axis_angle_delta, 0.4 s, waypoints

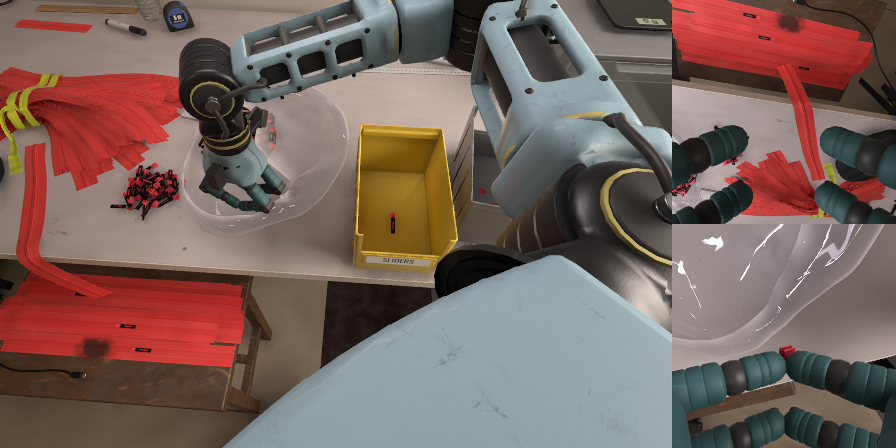R 455 -147 100, 0 3 -100, -88 -47 -1, 0, tips 19 -6 109, 19 9 109, -19 7 108, -19 -7 108. L 529 226 253, 26 -11 -96, 54 84 5, 36, tips 19 26 110, 19 -26 111, -19 -26 110, -19 26 110. Camera 116 -35 563, 39 -36 -85, -66 -75 1

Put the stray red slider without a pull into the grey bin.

right position: -6.7 -14.9 4.1; rotation: -0.38 0.20 0.90 2.1; thumb: 0.0 0.1 0.0; index: 0.0 -0.3 -0.2; middle: 0.0 -0.1 -0.1; ring: 0.0 0.2 -0.1
left position: 0.0 0.0 0.0; rotation: 0.89 -0.41 0.20 0.1; gripper: 3.6; thumb: 0.0 0.0 0.0; index: 0.0 0.0 0.0; middle: 0.0 0.0 0.0; ring: 0.0 0.0 0.0
